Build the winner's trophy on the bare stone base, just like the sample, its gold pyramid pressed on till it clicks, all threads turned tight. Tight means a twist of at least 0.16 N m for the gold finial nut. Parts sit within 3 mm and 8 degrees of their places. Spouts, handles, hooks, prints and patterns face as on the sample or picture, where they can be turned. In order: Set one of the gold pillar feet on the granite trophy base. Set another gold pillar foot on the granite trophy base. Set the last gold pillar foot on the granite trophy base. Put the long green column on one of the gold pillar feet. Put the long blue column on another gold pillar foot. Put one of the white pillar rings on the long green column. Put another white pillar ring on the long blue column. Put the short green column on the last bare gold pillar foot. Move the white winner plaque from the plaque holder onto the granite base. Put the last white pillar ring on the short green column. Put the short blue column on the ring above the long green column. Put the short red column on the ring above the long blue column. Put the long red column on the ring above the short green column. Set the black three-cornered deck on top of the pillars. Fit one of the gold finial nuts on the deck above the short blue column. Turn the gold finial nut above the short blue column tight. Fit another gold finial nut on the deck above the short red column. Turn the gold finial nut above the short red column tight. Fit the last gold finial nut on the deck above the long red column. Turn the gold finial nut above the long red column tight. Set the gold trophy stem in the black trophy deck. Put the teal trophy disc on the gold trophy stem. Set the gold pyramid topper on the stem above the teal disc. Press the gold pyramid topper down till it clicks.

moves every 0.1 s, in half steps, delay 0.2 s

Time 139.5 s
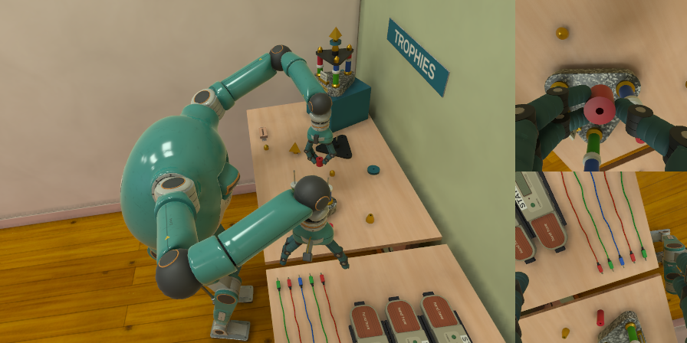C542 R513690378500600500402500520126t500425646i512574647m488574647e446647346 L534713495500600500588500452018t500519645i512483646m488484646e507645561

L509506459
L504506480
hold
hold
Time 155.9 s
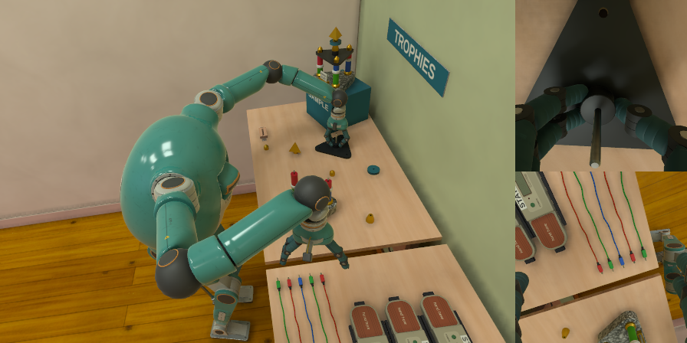C542 R513690378500600500402500520126t500425646i512574647m488574647e446647346 L562758577500600500587501450020t500518645i512481647m488481647e495670592

L487412474498516499500t500476488i500521491m500519492
L476408460500520500500t500475488i500522491m500520492
L466414445500522500500
L459426434500522500500
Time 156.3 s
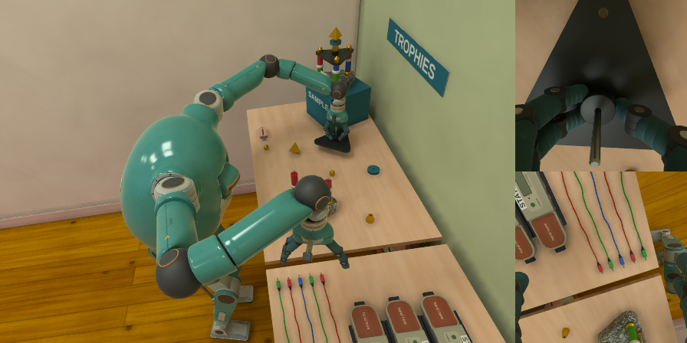C542 R513690378500600500402500520126t500425646i512574647m488574647e446647346 L560742573501600500582499443020t500518645i512481647m488481646e491661595

L456434426500522500500e487462502
L452444421499522502500
L449452418499522502500
L447462414499522502500
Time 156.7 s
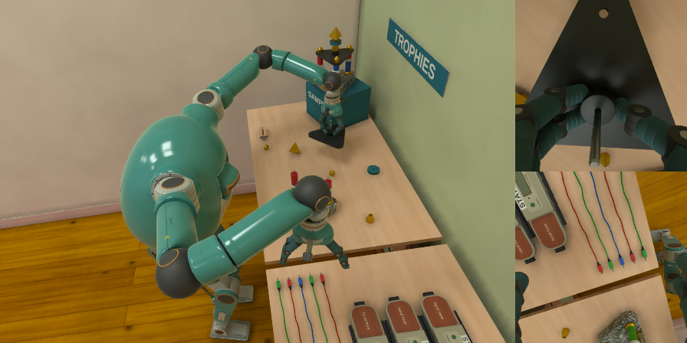C542 R513690378500600500402500520126t500425646i512574647m488574647e446647346 L550727558501600500571499430020t500518645i512481647m488481646e487653596

L447466414499522502500
L446468411499522502500
L446470411500522500500e518478471
L444472410500522500500
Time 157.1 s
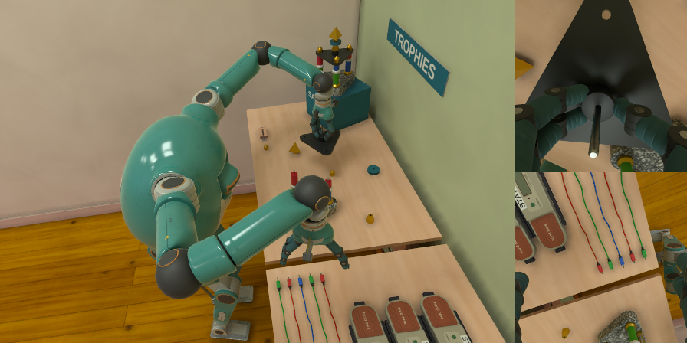C542 R513690378500600500402500520126t500425646i512574647m488574647e446647346 L538719540500600500558500419019t500518645i512481647m488481646e489650594

L444472410499522502500
L444472410499522502500
L446474411500522500500
L446474411500522500500e532476442
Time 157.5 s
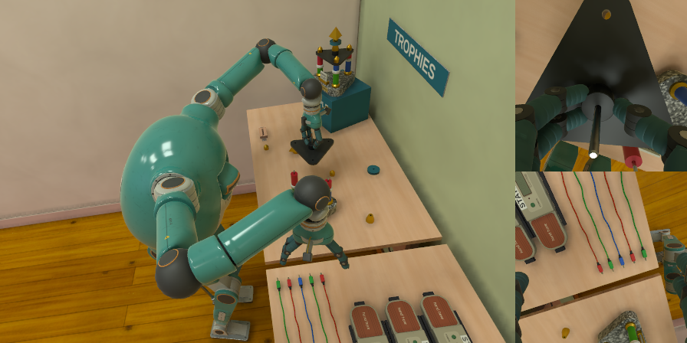C542 R513690378500600500402500520126t500425646i512574647m488574647e446647346 L526713520500600500543500410019t500518645i512481647m488481646e495646585

L444476410499522502500e530472437
L446480411499522502500
L446486411497522501500
L448500417498520499500
